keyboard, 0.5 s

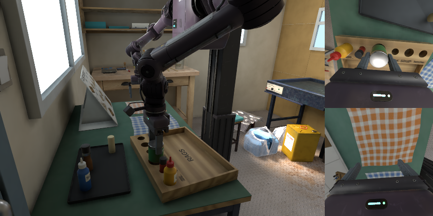R -131 360 1206, 0 100 0, 98 0 21, 110. L -23 362 609, 0 100 0, -38 0 92, 52. Base. Camera 460, 0 35 94, 100 0 0

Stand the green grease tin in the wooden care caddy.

L> d1 f12 w1 x12
